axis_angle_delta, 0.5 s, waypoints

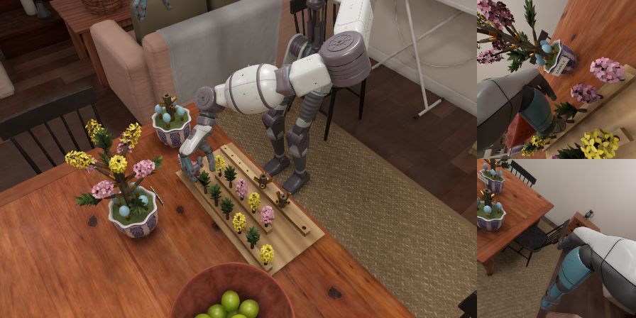R 469 -504 1114, 0 0 -100, 100 0 0, 119, tips 21 -14 152, 30 130 154, 6 130 155. L 787 239 915, 3 50 -87, -100 7 0, 35, tips 21 -20 153, 21 -96 155, 9 -54 92. Base. Camera 1184 900 1866, -42 -50 -76, -75 66 -1

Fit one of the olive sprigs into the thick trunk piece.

right position: 0.0 0.0 0.1
left position: 0.1 -0.1 -2.8; rotation: 0.07 -0.96 -0.26 0.2; gripper: 3.5; thumb: 0.0 0.0 0.0; index: 0.0 0.0 0.0; middle: 0.0 0.0 0.0
base: 0.0 0.0 0.0
